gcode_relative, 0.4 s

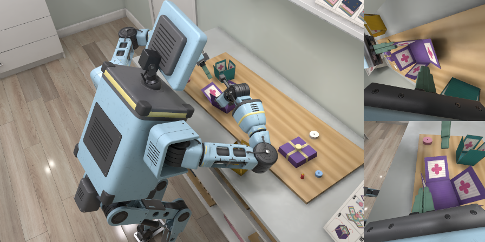R 467 20 102, 0 72 -69, 96 19 20, 1. L 525 171 116, 10 -68 -72, 44 68 -58, 0. Base. Camera -309 -1058 1267, 33 63 -70, 84 -54 -8

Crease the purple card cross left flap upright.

T1 G91 G1 X0.0 Y0.0 Z0.0 A0.0 B0.0 C0.0 S0.4
T2 G91 G1 X-25.4 Y25.2 Z-30.4 A3.8 B17.7 C23.2 S0.0
